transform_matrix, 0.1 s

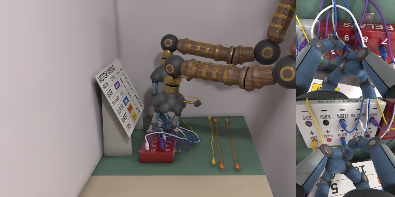R 707 -225 119, 18 18 -97, 68 69 26, 0, tips 0 8 165, 20 0 179, 0 -25 113, -20 0 178. L 673 -23 73, 19 -19 -96, -68 69 -27, 0, tips 0 -15 156, 20 0 179, 0 23 112, -20 0 179. Base. Camera 522 1474 600, 14 -96 -25, -99 -12 -6
right matrix: -0.709 0.681 0.181 0.707 0.705 0.685 0.182 -0.225 0.001 0.257 -0.966 0.119; gripper: 0.000; thumb: 0.000 0.008 0.165; index: 0.020 0.000 0.179; middle: 0.000 -0.025 0.113; ring: -0.020 0.000 0.178
left matrix: -0.712 -0.675 0.192 0.673 -0.702 0.687 -0.188 -0.023 -0.005 -0.269 -0.963 0.073; gripper: 0.000; thumb: 0.000 -0.015 0.156; index: 0.020 0.000 0.179; middle: 0.000 0.023 0.112; ring: -0.020 0.000 0.179
base: 0.000 0.000 0.000

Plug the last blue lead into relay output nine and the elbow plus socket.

right matrix: -0.709 0.682 0.180 0.709 0.705 0.685 0.182 -0.225 0.001 0.256 -0.967 0.118; thumb: 0.000 0.009 0.165; index: 0.020 0.001 0.179; middle: 0.000 -0.026 0.114
left matrix: -0.709 -0.682 0.179 0.669 -0.705 0.685 -0.182 -0.022 0.001 -0.256 -0.967 0.092; thumb: 0.000 0.002 0.168; middle: 0.000 0.026 0.113
